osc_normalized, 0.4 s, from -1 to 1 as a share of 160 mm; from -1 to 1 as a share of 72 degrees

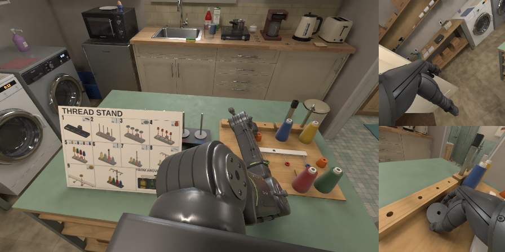R -87 -736 21, 18 -39 -90, -91 -42 0, 34, tips 13 6 105, 13 68 105, 5 37 57, -8 34 51, -17 33 47. L 446 158 469, 0 0 -100, -100 0 0, 81, tips 13 10 103, 18 -89 104, 3 -90 105, -11 -90 102, -24 -88 86. Base. Head -80 42. Camera 65 -84 617, 13 -73 -67, -98 -17 0

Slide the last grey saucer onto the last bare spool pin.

[0.151, 0.134, 0.231, 0.000, 0.001, 0.154, 0.49, 0.002, -0.046, 0.006, -0.001, 0.047, 0.008, 0.000, 0.001, 0.005, 0.001, 0.005, 0.002, -0.004, 0.007, 0.001, 0.000, -0.002, 0.000, 0.000, 0.000, 0.000, -1.00, 0.000, 0.000, 0.000, 0.000, 0.000, 0.000, 0.000, 0.000, 0.000, 0.000, 0.000, 0.000, 0.000, 0.000, 0.000, 0.000, 0.000, 0.000, 0.000, 0.000]
